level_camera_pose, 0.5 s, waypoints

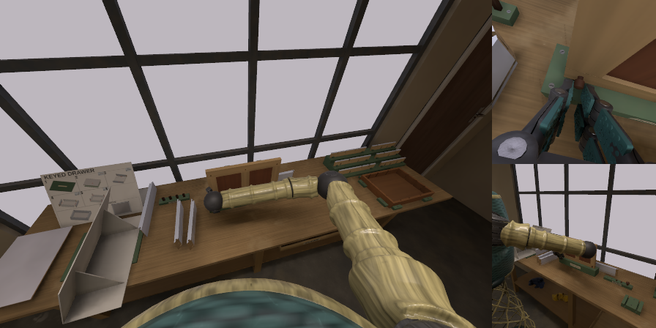R -167 773 546, -13 84 52, 97 0 24, 14. Base. Head -5 41. Camera 1674, 0 66 76, 100 0 0
R458693387487584552597500524014 B500500500 E500500

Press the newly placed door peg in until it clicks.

R459694384487584552597500524021 E499500
